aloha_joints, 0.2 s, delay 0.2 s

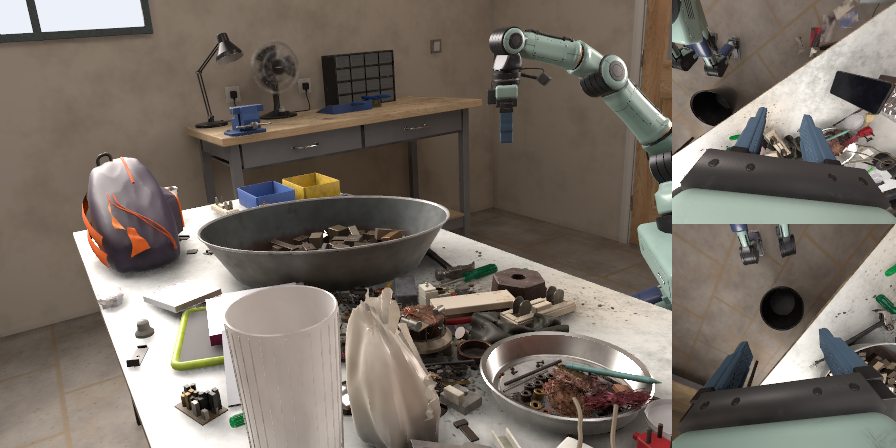R joints -48 36 -9 43 -18 104 35, 361 43 253, 0 0 -100, 0 100 0, 94. L joints 51 -16 -16 81 -1 91 -69, 46 526 262, 1 0 -100, -1 100 0, 47. Torso joints 145. Camera 357 1525 494, 29 -91 -29, -96 -28 -8
[0.890, -0.282, -0.281, 1.411, -0.011, 1.596, -1.206, 0.50, -0.837, 0.628, -0.149, 0.753, -0.321, 1.823, 0.606, 1.00, 0.145]

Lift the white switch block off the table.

[0.840, -0.233, -0.105, 1.509, 0.023, 1.359, -0.865, 0.50, -0.837, 0.628, -0.148, 0.753, -0.321, 1.823, 0.606, 1.00, 0.145]
